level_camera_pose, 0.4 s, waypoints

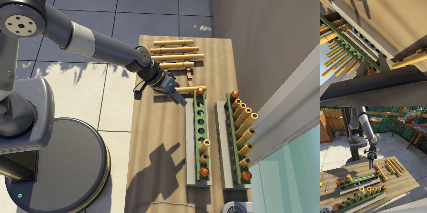R 93 780 412, 66 69 -29, -48 68 54, 31. Base. Camera 903, 3 89 45, 100 -3 0
R523695353566569471452568554031 B500500500

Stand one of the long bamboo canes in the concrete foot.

R518703366573567488474543586031
